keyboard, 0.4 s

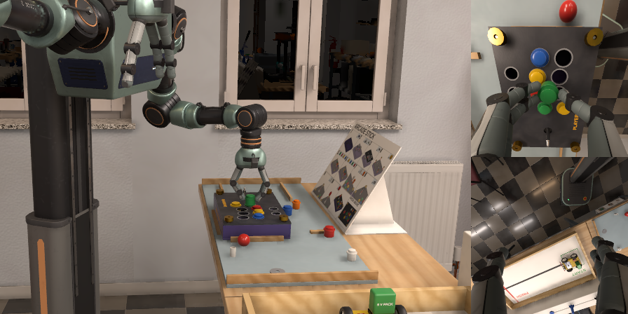R -146 116 1075, 0 100 0, 31 0 95, 126, tips 0 -75 146, 12 74 147, -12 74 147. L 55 540 1772, 1 100 0, -100 1 -8, 26, tips 0 22 145, 12 -21 146, -12 -21 146. Base. Camera 649, 1 23 97, 100 -2 0

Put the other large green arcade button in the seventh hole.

R> a1 s1 L> a15 f15 s16 q2 x15
